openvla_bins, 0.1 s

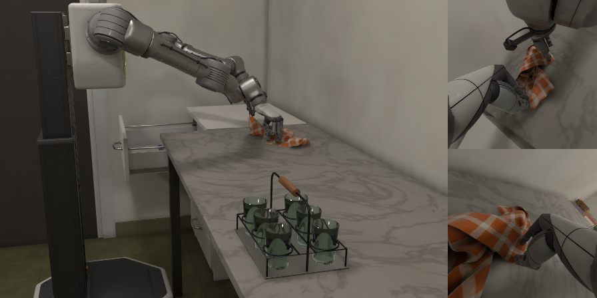R 202 -43 2039, 0 97 26, 74 17 -65, 14, tips 15 29 134, 16 72 135, 7 47 81, -11 43 72. L 130 -164 2218, 1 97 26, -86 -13 50, 0, tips 17 -41 135, 22 -54 136, 7 -48 68, -11 -46 60. Base. Camera 1319, 0 -96 -26

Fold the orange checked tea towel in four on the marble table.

127 128 128 128 128 128 35 128 128 128 128 128 128 128 128 128 128 128 128 128 128 128 128 128 128 0 128 128 128 128 128 128 128 128 128 128 128 128 128 128 128
